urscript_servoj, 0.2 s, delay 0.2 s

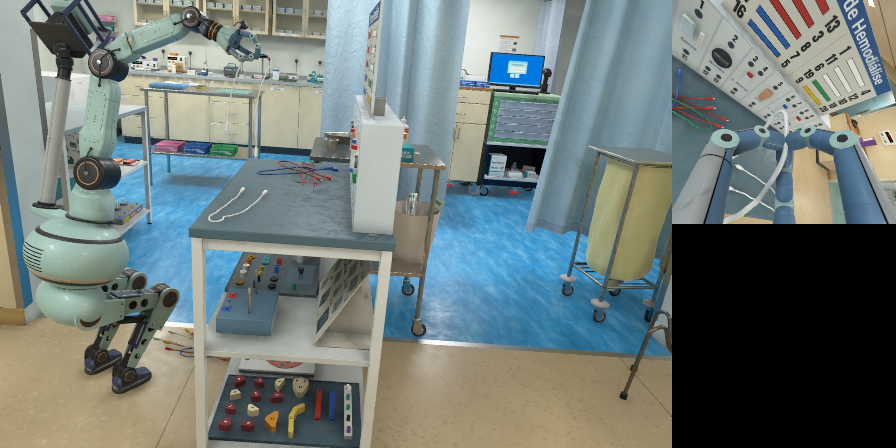R joints 65 -9 69 0 47 81, 316 -457 1291, 32 -86 -39, -82 -46 35, 0, tips 0 -7 133, 6 5 133, -4 3 133. Torso joints 11. Base. Camera -1008 -1672 1336, 79 51 -33, 56 -82 7
servoj([1.1383, -0.1488, 1.2041, 0.0082, 0.8197, 1.4171])
rq_move(255)
set_thumb([0.000, -0.007, 0.133])
set_index([0.006, 0.005, 0.133])
set_middle([-0.004, 0.003, 0.133])
set_torso([0.011])
set_base([0.000, 0.000, 0.0000])

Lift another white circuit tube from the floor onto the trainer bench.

servoj([1.2117, -0.1027, 1.2030, -0.0007, 0.7888, 1.4072])
set_thumb([0.000, 0.002, 0.127])
set_index([-0.005, -0.002, 0.124])
set_middle([0.007, -0.004, 0.123])
